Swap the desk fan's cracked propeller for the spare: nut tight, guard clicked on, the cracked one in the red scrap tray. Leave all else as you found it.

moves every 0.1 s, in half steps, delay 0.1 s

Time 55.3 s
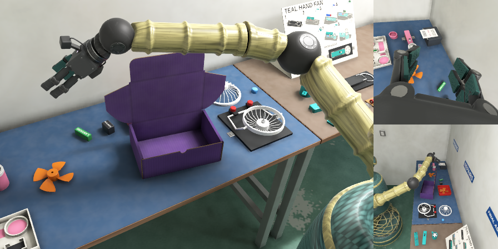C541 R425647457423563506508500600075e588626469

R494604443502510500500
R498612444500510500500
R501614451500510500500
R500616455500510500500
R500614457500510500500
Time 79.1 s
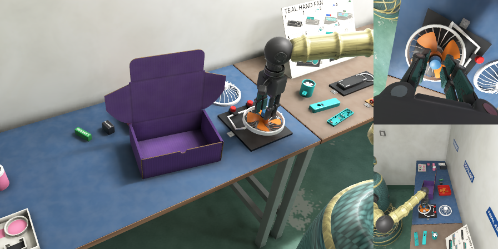C541 R583699498500600500431500573033e701626486

R498500498498396500500
R500500498498396500500
R500500500500400502500
R500500500500418500500
R498500500500442500484
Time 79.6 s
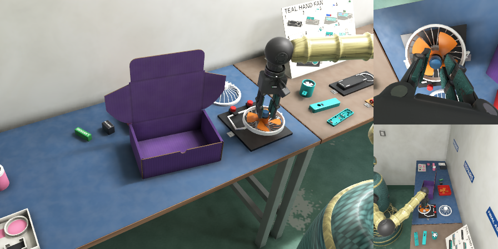C541 R583699498500600500401500484033e703633489

R498500500500488500500
R500500498500532500500
R498498498500568500500e499490496
R498498498500590500500
R498498498500602500500
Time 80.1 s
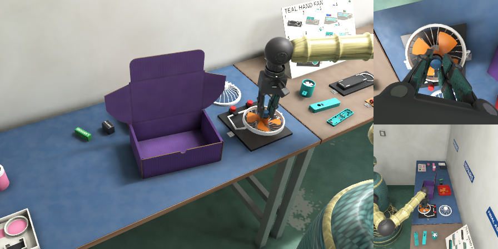C541 R583699498500600500400500504022e703633489

R498498498500604498500
R498498500500604498500
R498498500502606500500
R498498500502606500500
R498498500500606498500e492472488
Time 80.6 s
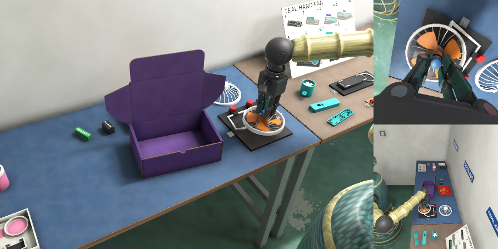C541 R583699498500600500449500586022e702625486

R498498500502606498500
R498498500502606500500
R498498500502606500500
R498498500502604500500
R498498500502604500500
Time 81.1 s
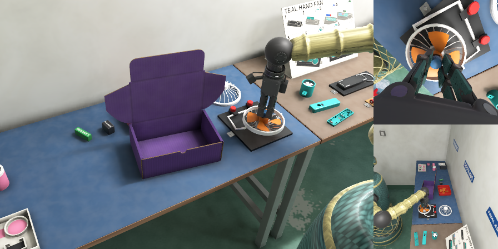C541 R583699498500600500546500589022e699617482

R498498500502604498500
R498498502502606498500
R498498502502606498500
R498498502502604498500e479458475
R498498502502604498500
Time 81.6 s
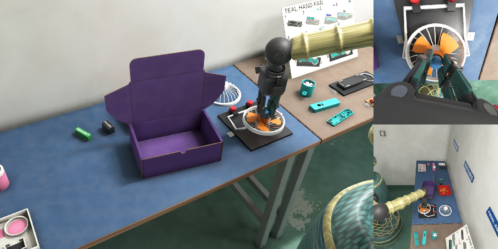C541 R583699498500600500600500508022e695605475

R500498502502604498500
R500498502502606498500
R500498500500606498500
R500498500500604498500
R500498500500604498500
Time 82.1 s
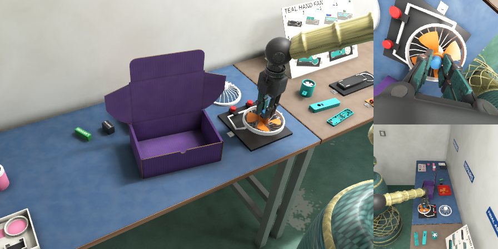C541 R583700498499600499560500420022e688593466

R500498500500602498500
R500498500501586496500
R500498500501564496500
R500498500500536498500
hold
